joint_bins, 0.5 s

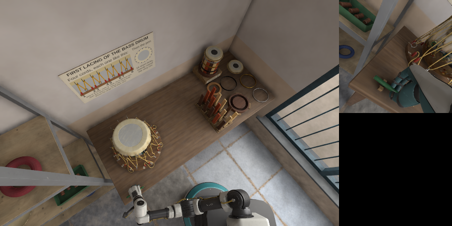R joints 54 -10 59 -40 -85 61, 672 -228 21, -1 0 -100, 53 -85 0, 5, tips 15 38 124, 21 58 125, 4 58 125, -13 57 122, -28 55 109. Torso joints 199. Base. Camera 466 -268 1405, -4 -38 -92, -100 4 3

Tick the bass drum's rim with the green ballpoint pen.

134 127 136 128 117 120 0 128 129 127 128 125 127 128 126 127 129 127 128 128 128 128 128 128 128 128
